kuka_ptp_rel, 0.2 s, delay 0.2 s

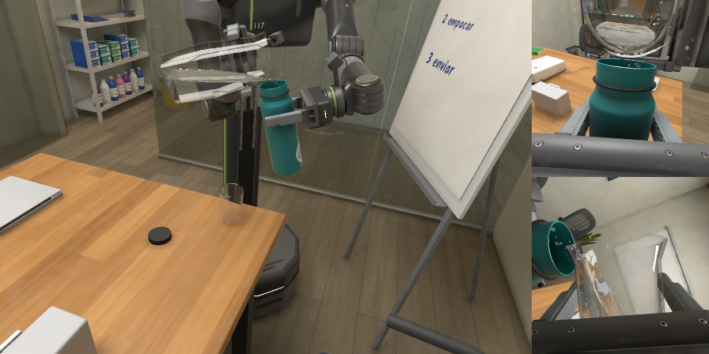R joints 9 -5 134 148 55 -61, 544 -295 501, 92 -39 0, -10 -24 97, 99. L joints 63 -16 29 76 -85 90, 562 -232 401, -37 -90 -24, -92 38 -1, 67. Torso joints 872. Camera 1181 -563 665, -76 41 -51, 44 90 6

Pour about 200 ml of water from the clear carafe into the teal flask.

R: PTP_REL {A1 0.11, A2 -0.07, A3 0.05, A4 0.01, A5 0.30, A6 -0.27}
R: GRIP(88.7)
L: GRIP(56.7)
